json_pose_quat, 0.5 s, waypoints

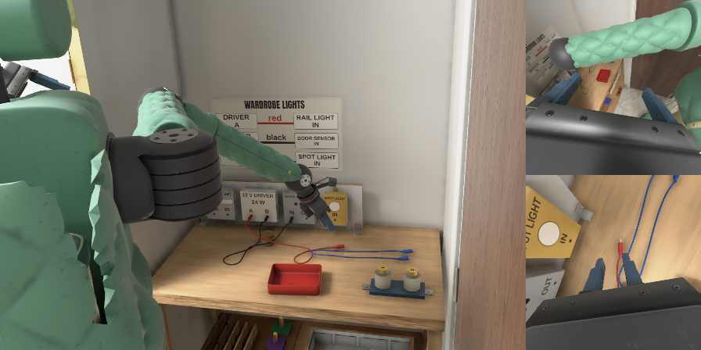R 804 -656 86, 10 -46 -88, -98 -20 0, 32. L 445 14 644, 4 -87 -50, -94 13 -32, 110. Base. Camera -747 -283 893, 93 -10 -36, -14 -99 -7
{"right": {"position": [0.804, -0.656, 0.086], "rotation": [0.152, 0.752, -0.614, 0.187], "gripper": 0.032}, "left": {"position": [0.445, 0.014, 0.644], "rotation": [0.272, 0.505, -0.702, 0.422], "gripper": 0.110}, "base": [0.000, 0.000, 0.000]}

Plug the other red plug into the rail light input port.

{"right": {"position": [0.793, -0.669, 0.055], "rotation": [0.159, 0.695, -0.682, 0.165]}, "left": {"position": [0.445, 0.015, 0.644]}, "base": [0.000, 0.001, 0.001]}
